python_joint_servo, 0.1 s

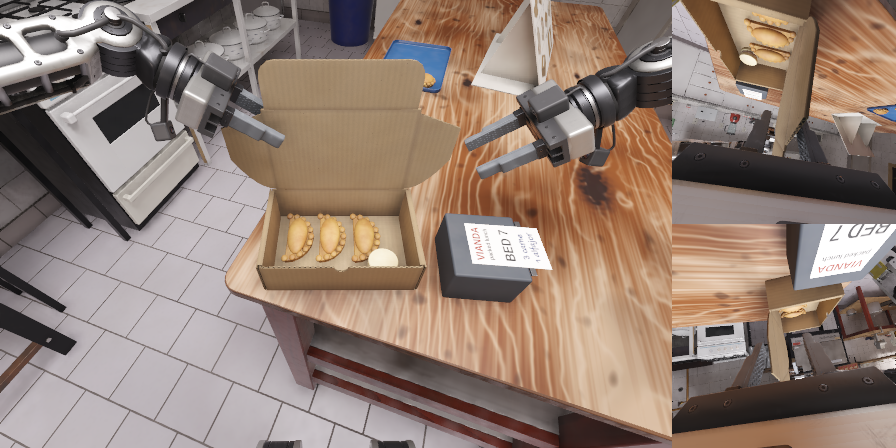R joints 95 58 -110 81 -28 64 -92, 486 -215 170, -1 81 -59, -100 -3 -2, 52. L joints 84 45 -89 84 -43 57 -69, 509 87 201, 0 -82 -57, 100 -1 0, 36. Torso joints 417. Base. Head 0 52. Camera 115 0 473, 62 0 -78, 0 -100 0
right.servo_j([1.655, 1.021, -1.925, 1.413, -0.482, 1.124, -1.613])
right.gripper.move(0.052)
left.servo_j([1.475, 0.792, -1.558, 1.458, -0.753, 1.001, -1.209])
left.gripper.move(0.036)
torso.move(0.417)
base.move(0.000, 0.000, 0.000)
head.move(0.000, 0.901)

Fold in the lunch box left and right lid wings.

right.servo_j([1.627, 0.941, -1.902, 1.277, -0.455, 1.173, -1.627])
left.servo_j([1.474, 0.790, -1.558, 1.454, -0.753, 1.002, -1.211])
left.gripper.move(0.000)
head.move(-0.001, 0.899)
